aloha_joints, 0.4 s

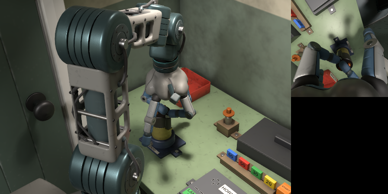R joints 14 -42 -2 121 0 61 -79, 480 97 104, 0 0 -100, -29 96 0, 4, tips 0 -11 127, 98 0 156, 0 12 127, -98 0 156. Torso joints 539. Camera -18 -542 767, 45 67 -59, 80 -60 -7
[0.251, -0.738, -0.039, 2.118, -0.004, 1.059, -1.378, 0.02, 0.000, -0.011, 0.127, 0.098, 0.000, 0.156, 0.000, 0.012, 0.127, -0.098, 0.000, 0.156, 0.539]

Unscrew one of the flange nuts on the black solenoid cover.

[0.328, -0.854, -0.001, 2.080, 0.008, 1.063, -2.079, 0.00, 0.000, -0.006, 0.123, 0.098, 0.000, 0.156, 0.000, 0.005, 0.121, -0.097, 0.000, 0.156, 0.539]
